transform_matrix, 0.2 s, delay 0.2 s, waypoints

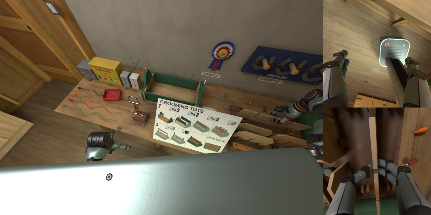R 366 -743 95, 4 -2 -100, 92 -38 5, 4, tips 0 -13 145, 12 8 146, -12 8 146. L 251 254 29, 0 0 -100, 0 -100 0, 126, tips 0 75 145, 12 -74 147, -12 -74 147. Base. Camera 118 -6 742, 50 -3 -87, -6 -100 0
right matrix: 0.383 0.923 0.044 0.366 0.924 -0.383 -0.021 -0.743 -0.002 0.048 -0.999 0.095; gripper: 0.004; thumb: 0.000 -0.013 0.145; index: 0.012 0.008 0.146; middle: -0.012 0.008 0.146
left matrix: 1.000 -0.001 0.000 0.251 -0.001 -1.000 0.003 0.254 0.000 -0.003 -1.000 0.029; gripper: 0.126; thumb: 0.000 0.075 0.145; index: 0.012 -0.074 0.147; middle: -0.012 -0.074 0.147
base: 0.000 0.000 0.000

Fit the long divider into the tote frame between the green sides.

right matrix: 0.383 0.922 0.048 0.367 0.924 -0.383 -0.016 -0.742 0.004 0.051 -0.999 0.095; gripper: 0.000; thumb: 0.000 0.010 0.133; index: 0.012 -0.010 0.137; middle: -0.012 -0.008 0.138
left matrix: 1.000 -0.001 0.003 0.251 -0.001 -1.000 -0.003 0.254 0.003 0.003 -1.000 0.029
